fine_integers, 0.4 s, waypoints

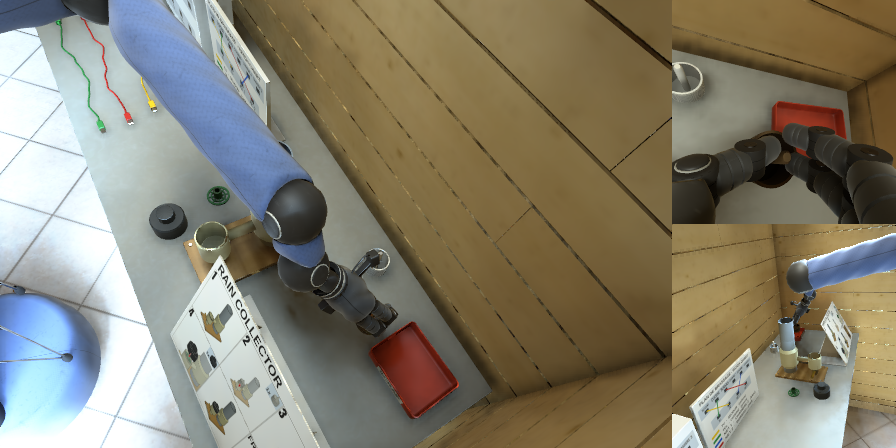R 485 -1029 186, 28 -52 -80, -54 -78 32, 2, tips 0 -14 176, 15 8 177, -15 12 178. Base. Camera 178 -982 971, 49 12 -87, 43 -89 12
48510,-102910,18630,25290,-6601,5846,178,0,-1441,17623,1517,786,17672,-1517,1187,17831,0,0,0

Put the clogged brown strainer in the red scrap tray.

47301,-114768,14664,24531,-8267,5120,0,0,-1108,17443,1517,763,17639,-1517,701,17661,-3,-3,0
